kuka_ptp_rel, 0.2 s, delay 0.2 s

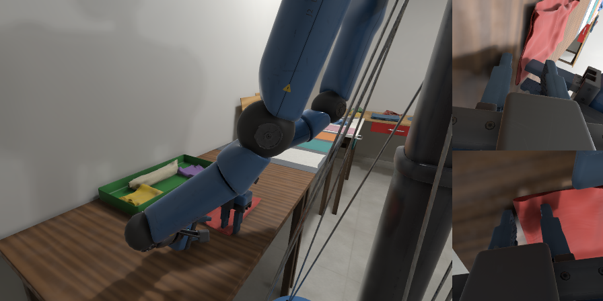R joints -56 7 67 0 -71 -34, 295 106 18, 3 4 -100, 100 0 3, 31. L joints 30 7 44 50 -93 -47, 348 172 33, 0 -88 -47, 0 -47 88, 36. Torso joints 836. Base. Camera -2 626 456, 50 -80 -32, -84 -54 4

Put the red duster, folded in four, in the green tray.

R: PTP_REL {A1 0.00, A2 0.01, A3 -0.12, A4 0.00, A5 0.13, A6 0.00}
L: PTP_REL {A1 -0.01, A2 -0.06, A3 0.12, A4 0.01, A5 -0.02, A6 0.04}
L: GRIP(36.5)
